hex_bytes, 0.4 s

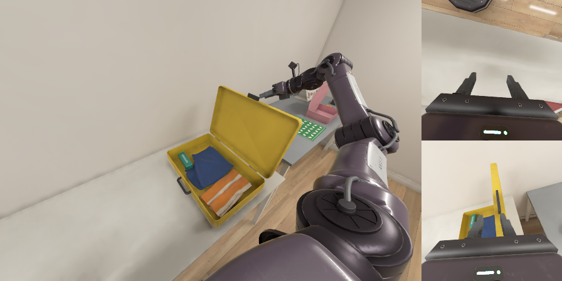R 276 290 699, -60 56 57, 78 27 57, 38. L -412 599 -19, -18 96 19, -73 0 -68, 70. Base. Head -35 40. Camera 806, 0 64 76, 100 0 0

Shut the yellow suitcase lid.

82982E82280B7FA7E3A878018027FF8008008005DE800800800800800
